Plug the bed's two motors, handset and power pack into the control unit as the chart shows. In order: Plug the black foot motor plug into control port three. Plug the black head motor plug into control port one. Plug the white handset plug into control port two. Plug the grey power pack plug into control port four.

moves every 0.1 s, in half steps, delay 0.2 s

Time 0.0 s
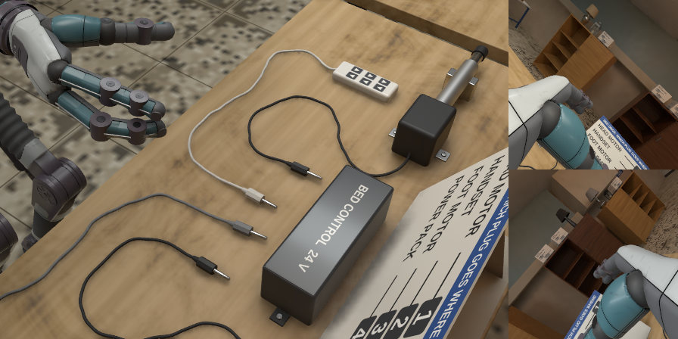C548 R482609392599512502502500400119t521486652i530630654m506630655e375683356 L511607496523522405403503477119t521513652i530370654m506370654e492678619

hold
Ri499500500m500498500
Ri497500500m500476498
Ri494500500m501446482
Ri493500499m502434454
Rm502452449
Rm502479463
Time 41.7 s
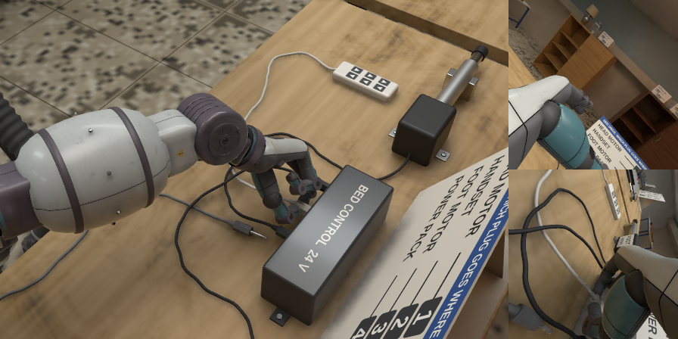C548 R532702418546580461555510583002t525541632i528572635m509556579e397648363 L511607496523522405403503477119t521513652i530370654m506370654e492678619

R519502485
R519502485
hold
R519504485500504500500
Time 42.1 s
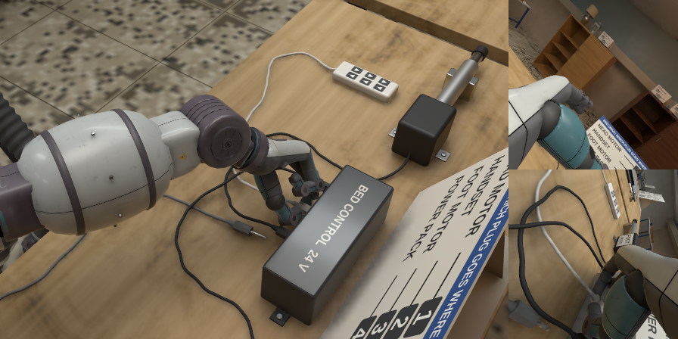C548 R533702417546580461554509584002t526541632i528572635m509556579e397649363 L510606496523522405403503477119t521513652i530370654m506370654e492678619

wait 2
R511502492
R505500497
R502500500
R499498504
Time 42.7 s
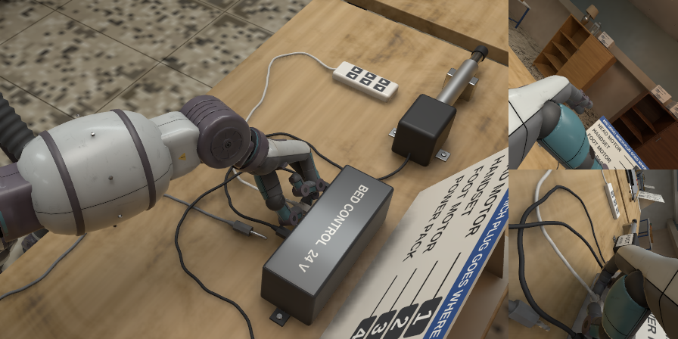C548 R533702417546580461554509583002t526541632i528572635m509556579e397649363 L510606496523522405403503477119t521513652i530370654m506370654e492678619

R499498504
hold
hold
Rt501514494i502487493
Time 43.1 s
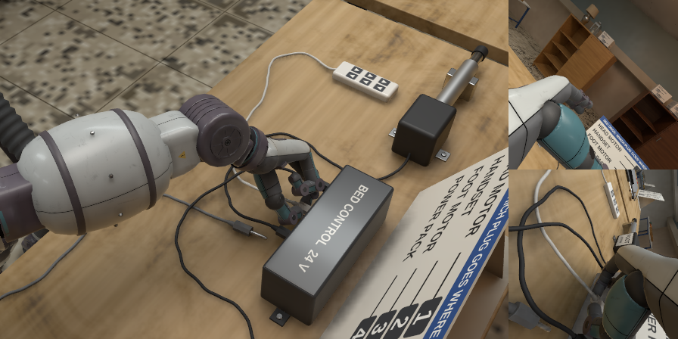C548 R533702417545580461555509583002t525541632i527572635m509556579e397649363 L511607496523522405403503477119t521513652i530370654m506370654e492678619

Rt501500500i500499500
Rt500499500i501500500
Ri500501500
Rt500500499
Ri499501499
Rt501499499i500502499
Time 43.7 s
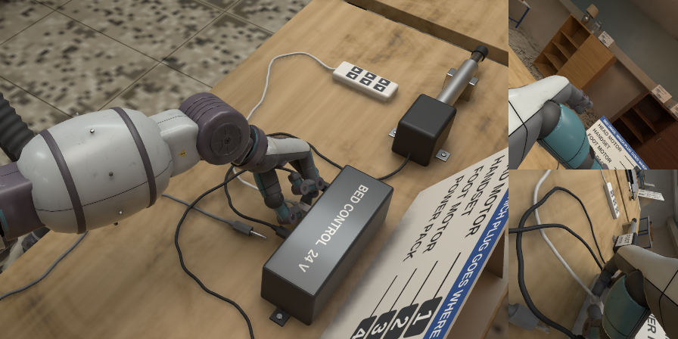C548 R533702418545580461555509583006t524539633i527574636m509556579e397649363 L511607496523522405403503477119t521513652i530370654m506370654e492678619

hold
Ri500503500
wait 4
Ri500503501
hold
Rt500500501
hold
R500498502t500498500i499505501
R495480505i498508501m500499506e498482500
R483462507500500500500t499499500m500498509e487472494
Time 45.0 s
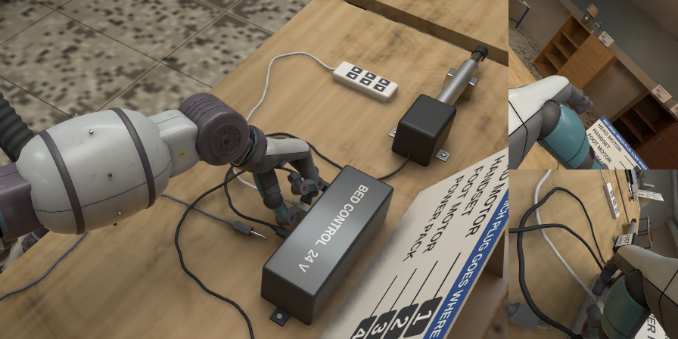C548 R533702418546580461555509583008t525538633i528575635m509556579e397649363 L511607496523522405403503477119t521513652i530370654m506370654e492678619

R457452501502496498500i498505501m500498509e463474480
R429456488505494495500i500499500m500500507e431486462
R409482475508490491500i501497500m500501505e405508450
R404508470510486491500m500501504
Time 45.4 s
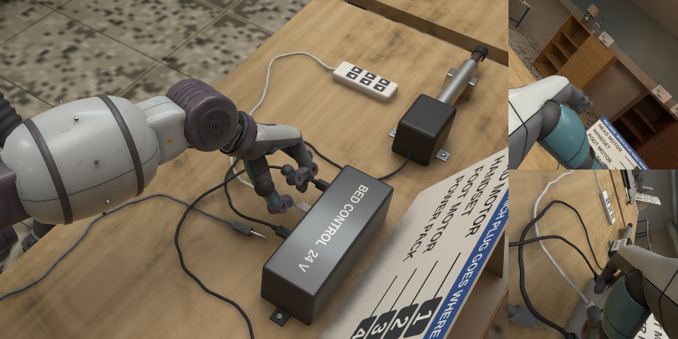C548 R527695419547580462554508584012t524536633i525583636m509554588e394645361 L511607496523522405403502477119t521513652i530370654m506370654e492678619

R419526476511486492500
R444522485509490493500i500499500
R470514495
hold
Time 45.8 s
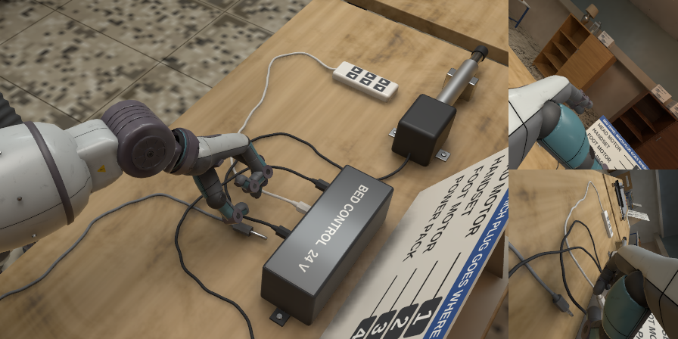C548 R510695414555578472547499588011t524536633i526580636m509555592e374649352 L511607495523522405403503477119t521513652i530370654m506370654e492678619

hold
hold
R500502498
hold
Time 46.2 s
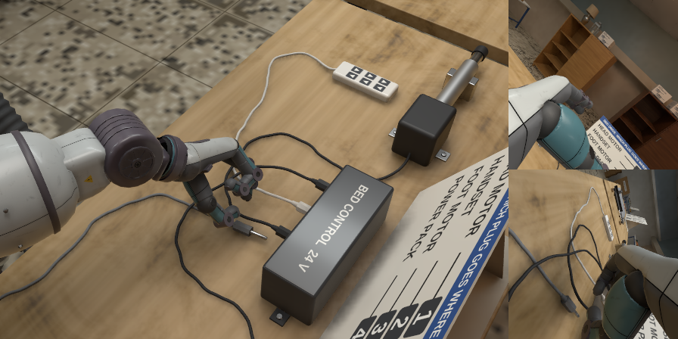C548 R508696414556578473546498589010t524536633i526580636m509555593e369651350 L511607496523522405403503477119t521513652i530370654m506370654e492678619

R498502500t500498501i499502500
R486510500i499503500
R474518500t500498500
R466524498t500499500
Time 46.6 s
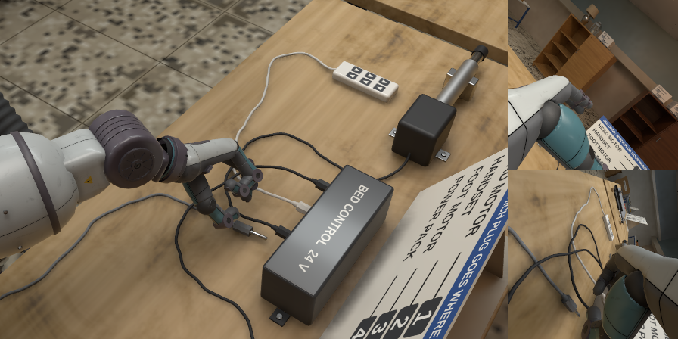C548 R508697414556578473546498589012t524536633i526580636m509555593e369651350 L511607496523522405403503477119t521513652i530370654m506370654e492678619

R466524498500498500500
R472530499e473510491
R483534503e487510496
R501536506
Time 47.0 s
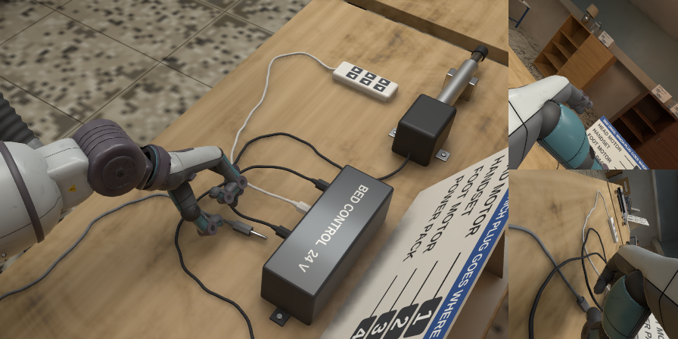C548 R501701414556578473545498589014t524534633i526582636m509555593e364653348 L511607496523522405403503477119t521513652i530370654m506370654e492678619

R517534509
R530528505
R536518500
R533510497
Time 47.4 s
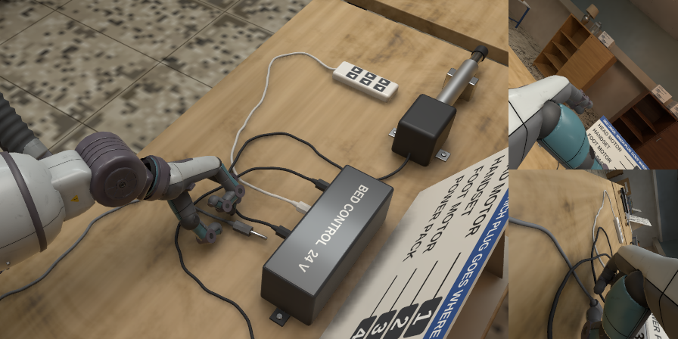C548 R502708415556579473545498589014t524534633i526582636m509555593e364656348 L511607496523522405403503477119t521513652i530370654m506370654e492677619

R523508494
R513506494
hold
hold
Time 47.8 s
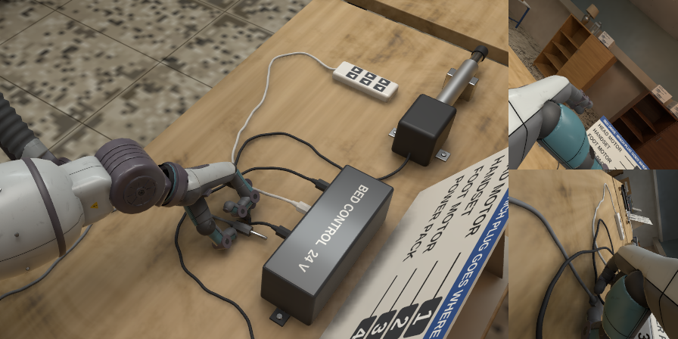C548 R508710414556579474545498589014t524535633i526582635m509555593e369658350 L511607496523522405403503477119t521513652i530370654m506370654e492677619

hold
Rt500503500i500497500
Rt500505500i500495500
hold
Ri500495500
Rt500497500i500495500
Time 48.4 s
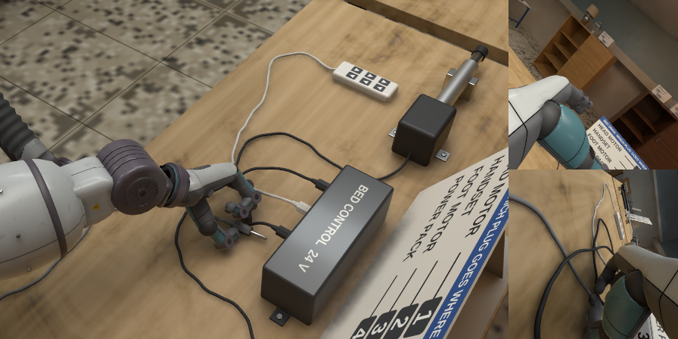C548 R508710414556578474545498589010t524537633i526580635m509555593e370658350 L511607496523522405403503477119t521513652i530370654m506370654e492677619

Rt500496500
Ri500495500
Ri500495500
hold
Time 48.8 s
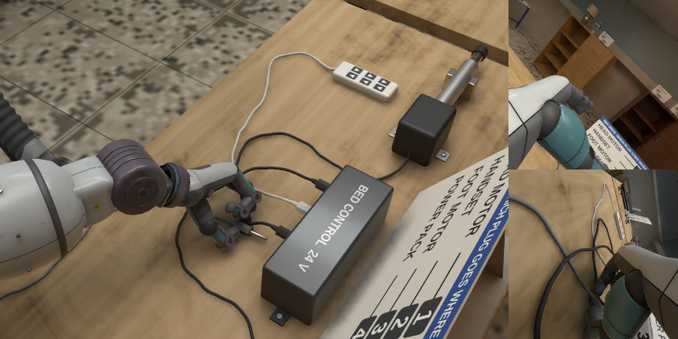C548 R508710414556578474545498589009t524536633i526576635m509555593e370658350 L511607496523522405403503477119t521513652i530370654m506370654e492677619

Ri500495500
Ri500495500
hold
Rt500501500i500499500
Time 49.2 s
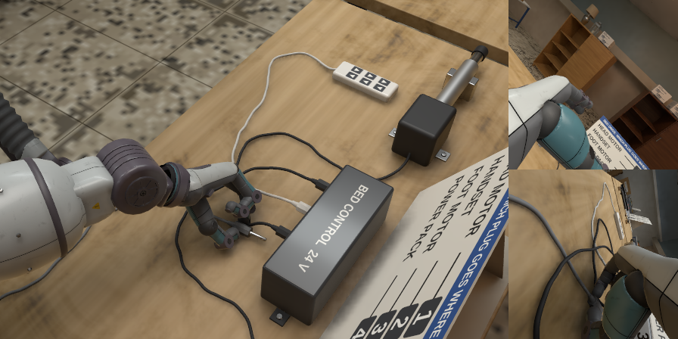C548 R508710414556578474545498589008t524535633i527572635m509555593e370658350 L511607496523522405403503477119t521513652i530370654m506370654e492677619

Rt501509497i502492496m500500498
Rt502517493i503485491m500499496
Rt502523489i504480487
R495502493t503523490i504479488m500500496
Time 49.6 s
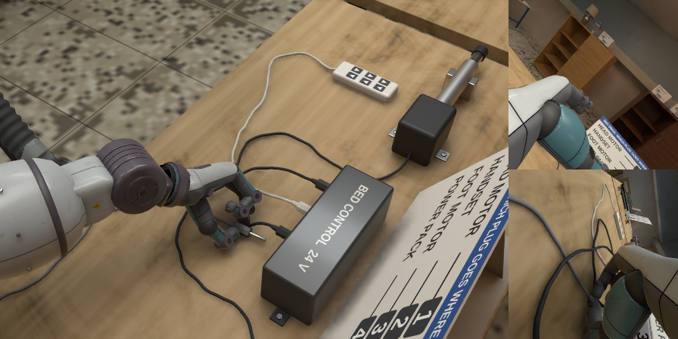C548 R508710414556578474545498589006t524536633i527570635m509555592e370658350 L511607496523522405403503477119t521513652i530370654m506370654e492678619

R493494483m500500496
R487482465500504500500t503523489i504478487m500500496e473484491
R484468451502510500500t504524488i505477485m500500496e467476490
R487460443502514502500t504521491i504480488m500500496
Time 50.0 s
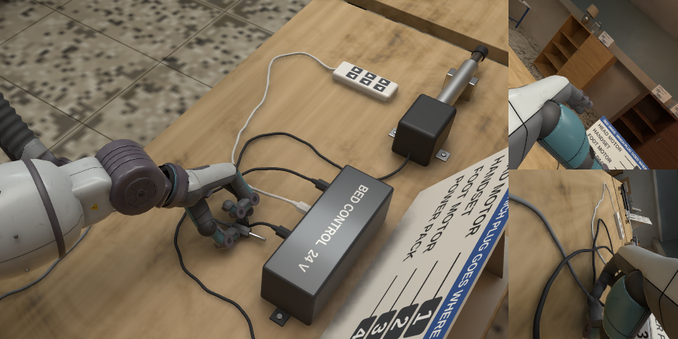C548 R507710413556579473545498589004t523538634i528570636m509554587e369658350 L511607496523522405403503477119t521513652i530370654m506370654e492678619

R502462441502516502500t503517493i503484491m500500496
R516474450502514502500t503513495i503487493m500500496
R526488466500510502500
R523496482500506502500m500501498
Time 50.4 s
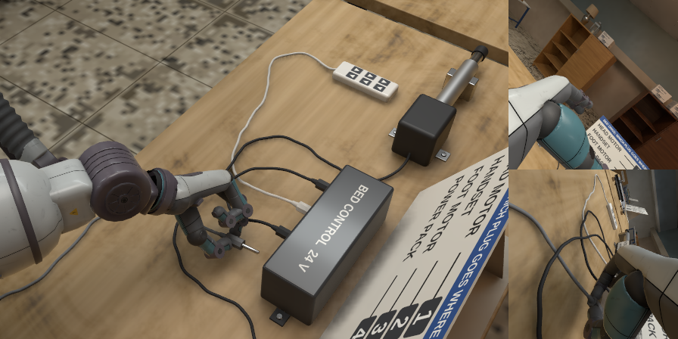C548 R505703402553579470553497585004t522538634i527569637m509554582e363654348 L511607496523522405403503477119t521513652i530370654m506370654e492678619

hold
hold
hold
R500500500
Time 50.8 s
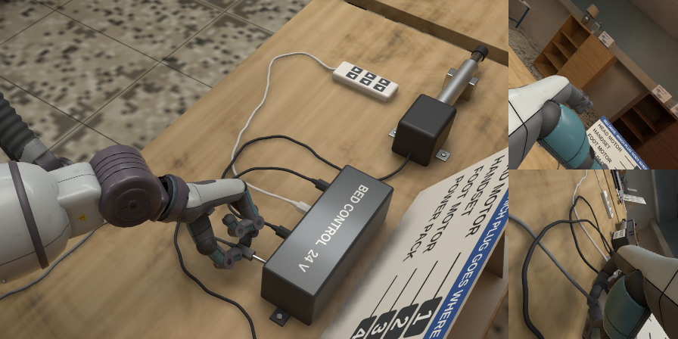C548 R509701397550580468557498582003t522538634i530569637m509555579e365653349 L511607496523522405403503477119t521513652i530370654m506370654e492677619

hold
R504502501498504498500
R506500503496510497500
R507500505497512495500
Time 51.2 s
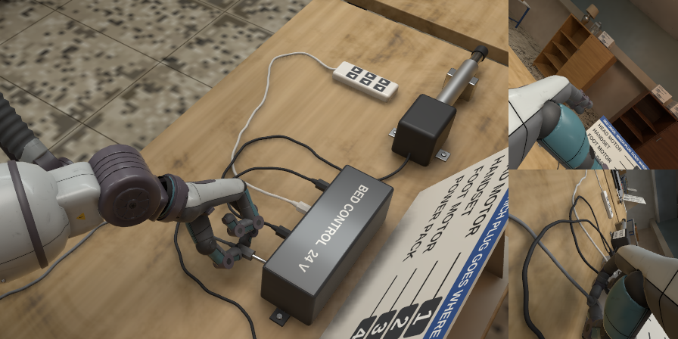C548 R509701397550580467557498582004t522538634i530569637m509555579e365653349 L511607496523522405403503477119t521513652i530370654m506370654e492678619

R508498503497510495500e510494504
R506500499498506498500
R507498497
R507500495
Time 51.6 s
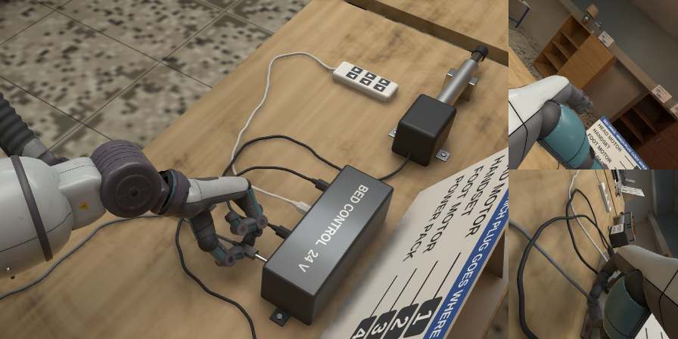C548 R510701398550578462562498578004t522538634i530569637m509555579e367653349 L511607496523522405403503477119t521513652i530370654m506370654e492678619

R507500495
R507500495
R507500495
hold
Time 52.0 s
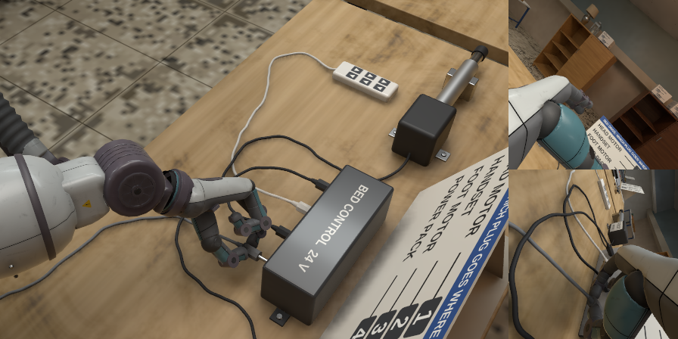C548 R512701397550578462563498578004t522538634i530569637m509555579e367652349 L511607496523522405403503477119t521513652i530370654m506370654e492678619

hold
hold
R507500497
R511500494
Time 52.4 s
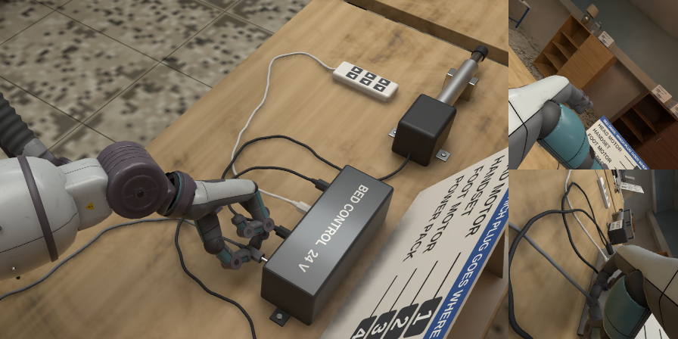C548 R513701396550578462563498578004t522538634i530569637m509555579e368652350 L511607496523522405403503477119t521513652i530370654m506370654e492678619

R516500490
R518500489t503515494i501485491m500501500
R514502490t503517493i501483490
Rt503519491i503481488
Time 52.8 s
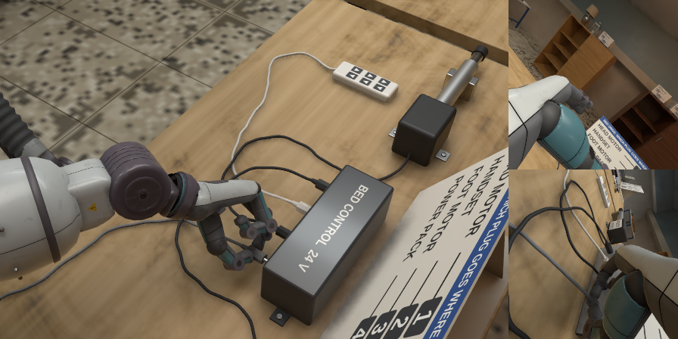C548 R514701395550578462563498578004t523538634i529569637m509555579e369652350 L511607496523522405403503477119t521513652i530370654m506370654e492678619

Rt503522490i505479486
Rt503524489i505477485
Rt503525488i505476483
Rt501513495i502487493
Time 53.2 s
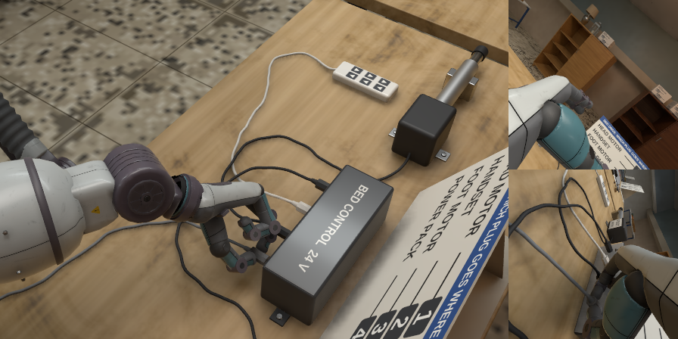C548 R515701395550578462563498578005t524538634i527569637m509556579e370653350 L511607496523522405403503477119t521513652i530370654m506370654e492678619

R503502496500496500500t500499500i500499500
R498504498502490502500i500501500
R492506499505486507500t500499500
R492506499505486507500t500499500i500501500
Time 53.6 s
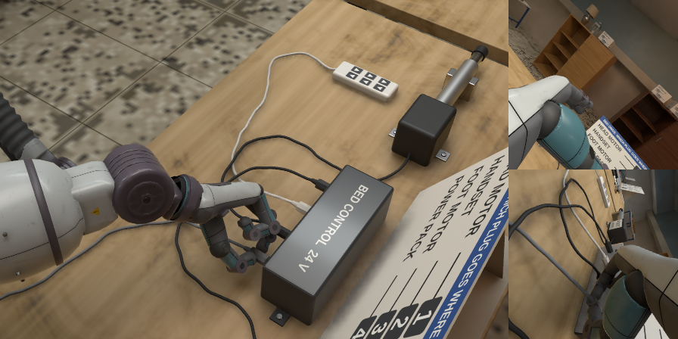C548 R515701395551578463561498579006t523537633i527570638m509556579e370653350 L511607496523522405403503477119t521513652i530370654m506370654e492678619

R494504499t500498500i500501499
Rt501495500i500503499
Ri500504499
Rt500499500
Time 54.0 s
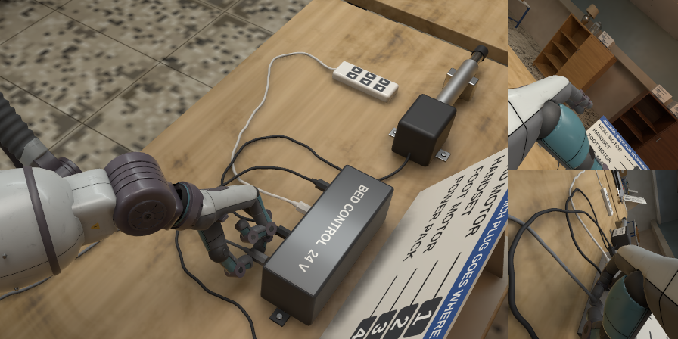C548 R514702395550580468555498583009t523535634i527573638m509556579e369653350 L511607496523522405403503477119t521513652i530370654m506370654e492678619

Rt500501500i500498498m500499506
Rt501505500i501493499m500498514
Rt501505500
Rt500505500i500500499
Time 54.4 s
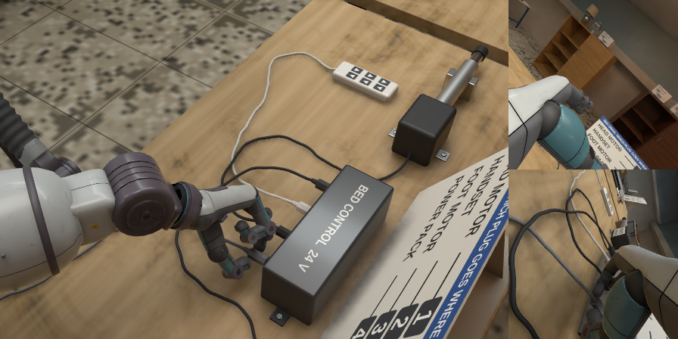C548 R513702395550580468556498583012t524533634i527574636m509555582e369653350 L511607496523522405403503477119t521513652i530370654m506370654e492678619

Rt500501500
Rt501510496i502488494m500500499
Rt502519490i504478488m500500496
Rt503525486i506474483
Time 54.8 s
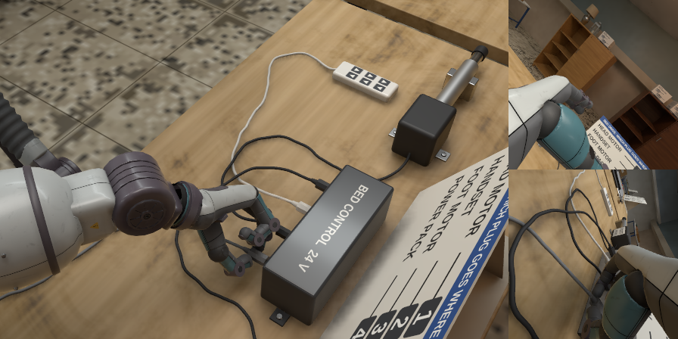C548 R514702395550580468556498583006t524537634i527573635m509554592e369653350 L511607496523522405403503477119t521513652i530370654m506370654e492678619

Rt503524487i505475483m500500496
R500500498t503525487i505474483m500500496
R505500497m500500496e502494500
R507500493m500500496
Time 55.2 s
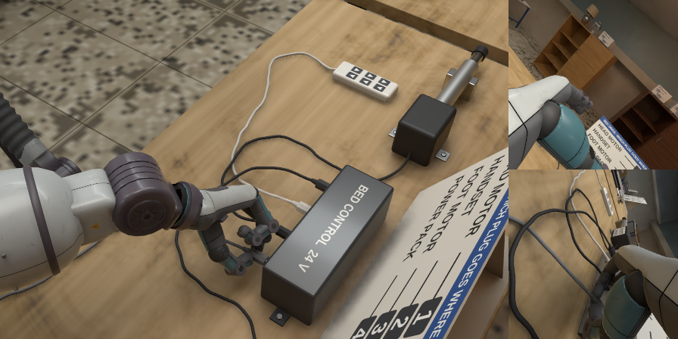C548 R514702395550580468556498583003t524539632i528570636m509554588e369653350 L511607496523522405403503477119t521513652i530370654m506370654e492678619

R510502491
R510502489m500500496
R512502488
R512502486
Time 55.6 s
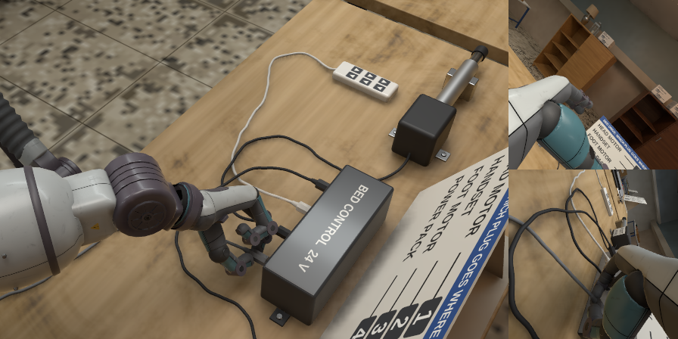C548 R514702395550580468555498583003t524539632i527570636m509554583e369653350 L511606496523522405403503477119t521513652i530370654m506370654e492677619

R514502486m500501498
R517502485
R517502485
R517504485
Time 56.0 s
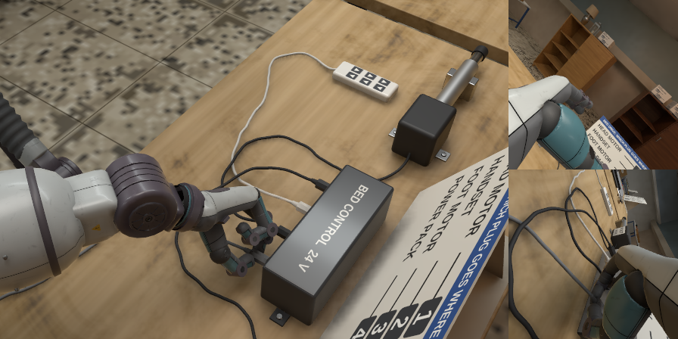C548 R514702394550580469555498583003t524539632i527570636m509555580e369653350 L510606496523522405403503477119t521513652i530370654m506370654e492678619

R514502486
R514502486
R515502484
R517504485
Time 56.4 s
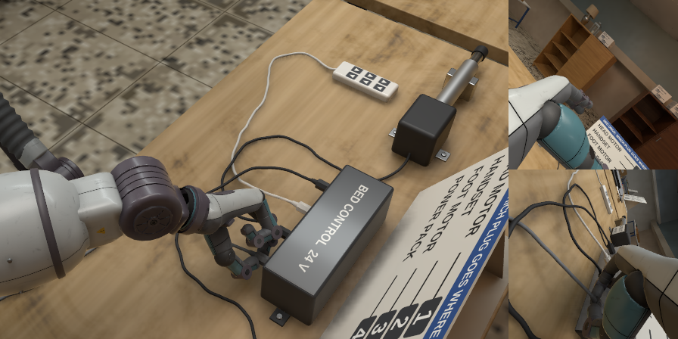C548 R516702393550580468555498583003t524539632i527570636m509555579e371653350 L511606496523522405403503477119t521513652i530370654m506370654e492678619

R519502481
R521502481
hold
hold
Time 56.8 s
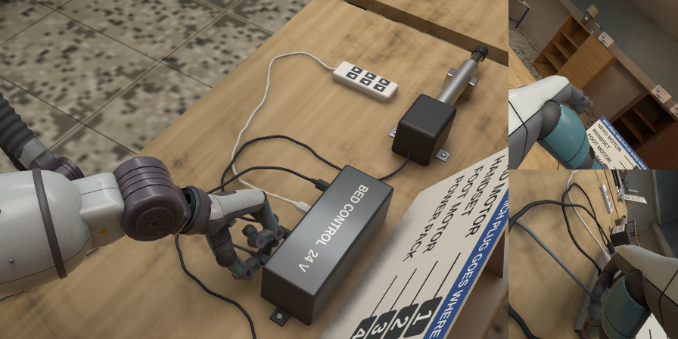C548 R517702393550581468555498583003t525539632i528570635m509555579e371653351 L510606496523522405403503477119t521513652i530370654m506370654e492678619

R510502487
R503500494
R498500498e498492500
R496500499
R498498500
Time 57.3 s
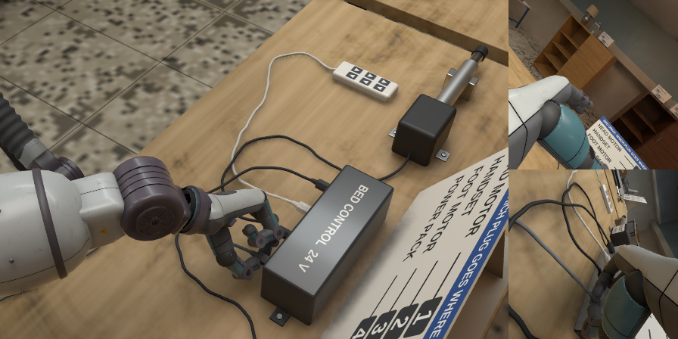C548 R517702393550580468556498583003t525539632i528570636m509555579e371653350 L511607496523522405403503477119t521513652i530370654m506370654e492678619

hold
hold
hold
hold
Rt502513494i503486492
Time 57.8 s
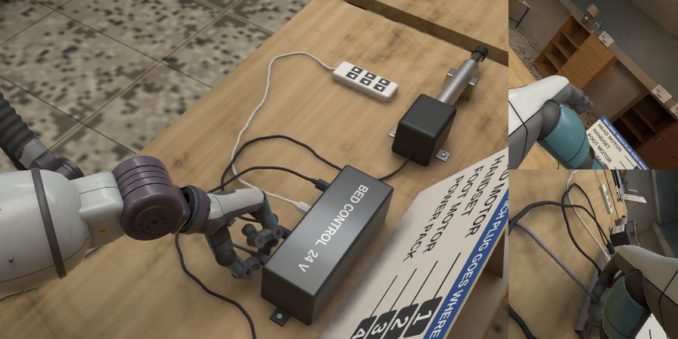C548 R516702393550581468556498583003t524539632i527570636m509555579e371652350 L511607496523522405403503477119t521513652i530370654m506370654e492678619

R498498500t500500499i500499500
Rt500499500i499500500
Ri498500499
Rt500499500i499500499
Rt500499500
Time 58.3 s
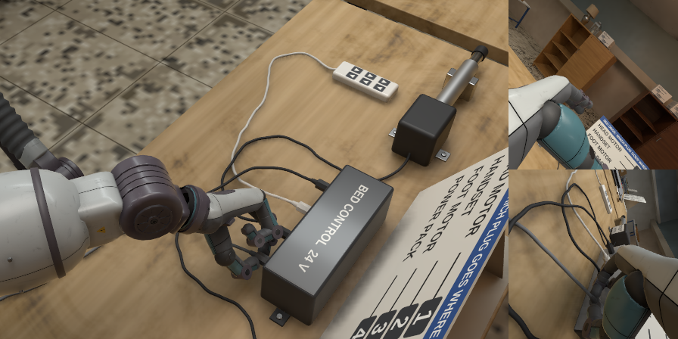C548 R516702393550580468556498583005t524538632i528571637m509555579e370652350 L511607496523522405403503477119t521513652i530370654m506370654e492678619

Rt500496500i499503499
Rt500496500
hold
Rt500501500i499502499m500499504
Rt501504500i500503499m500500507
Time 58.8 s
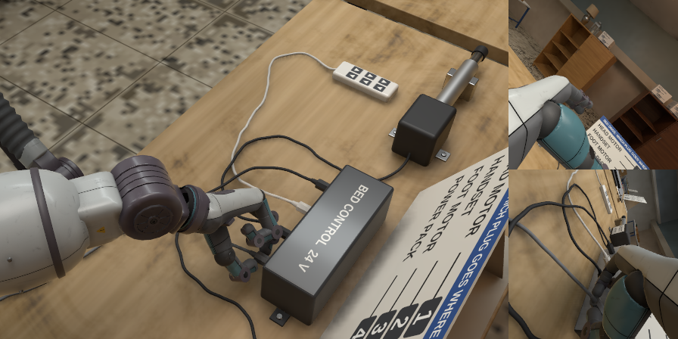C548 R516702393550580468556498583011t524533632i527575636m509555579e370652350 L511607496523522405403503477119t521513652i530370654m506370654e492678619

Rt501505501i500502500m500500507
Rm500500508
Rt500503500m500500506
Rm500500505
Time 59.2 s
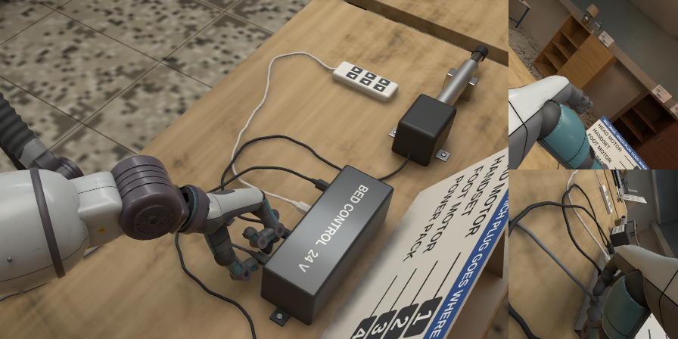C548 R516702393550580468556498583009t524537633i526577635m509555586e370652350 L511607496523522405403503477119t521513652i530370654m506370654e492678619

hold
Rt500502500
R500498502
R493482505
R487464508t499502500
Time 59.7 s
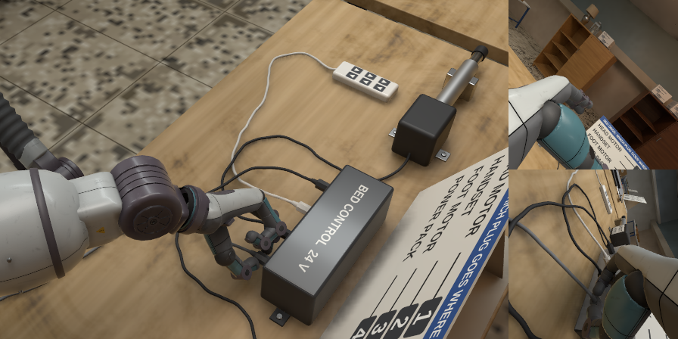C548 R516702393550580468556498583007t524539633i526577636m509555592e370652350 L511607496523522405403503477119t521513652i530370654m506370654e492678619

R475442516
R462430522t499500500e475460494
R449424528t500499500
R438424530502500502500
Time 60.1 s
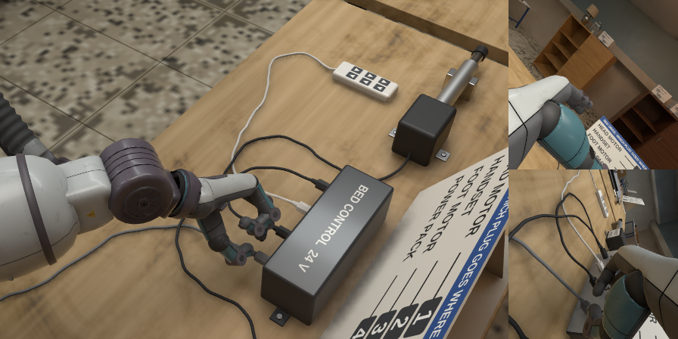C548 R512694396550580468556498583005t524540633i526577636m509555592e368650350 L511607496523522405403503477119t521513652i530370654m506370654e492678619

R434428534
R434430534502500502500m500500501e458460495
R438438532504500503500
R446442530
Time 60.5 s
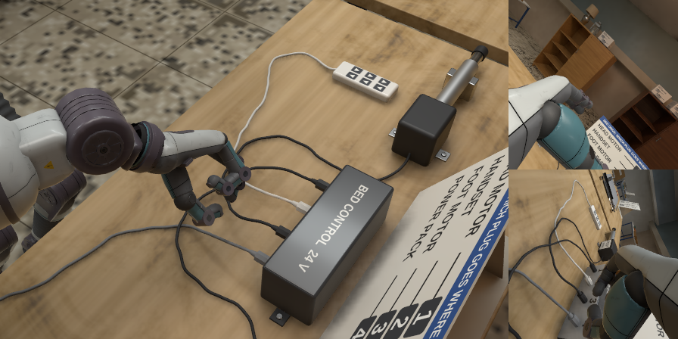C548 R500679402550581469556498583006t524539633i526577636m509555592e360642348 L511607496523522405403503477119t521513652i530370654m506370654e492678619

R458460521
R471470514
R487488506
R495496503
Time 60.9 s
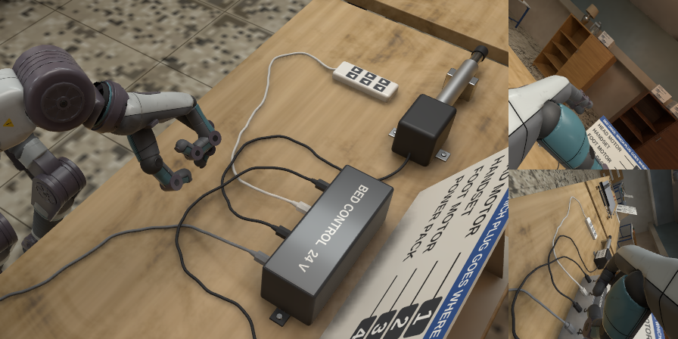C548 R490668407550581470556497583006t524539633i526577636m509555593e353636347 L511607496523522405403503477119t521513652i530370654m506370654e491678619

hold
hold
hold
hold
